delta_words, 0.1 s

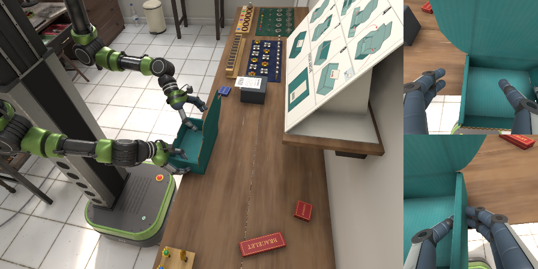R -128 749 481, 68 71 -18, -26 0 -97, 4, tips 0 -24 144, 12 -2 144, -12 -3 145. L -75 689 688, 64 74 -19, -28 0 -96, 97, tips 0 61 146, 12 -54 147, -12 -54 147. Base. Camera 1581, -7 76 65, 100 9 0

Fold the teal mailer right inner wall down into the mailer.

R right 0 tipaway 0 close 4t500514495i500488494m500487493 L left 4 up 18 near 14 tipnear 2 ccw 1 tipleft 4 open 29t500513500i500484501m500484501 B500500500
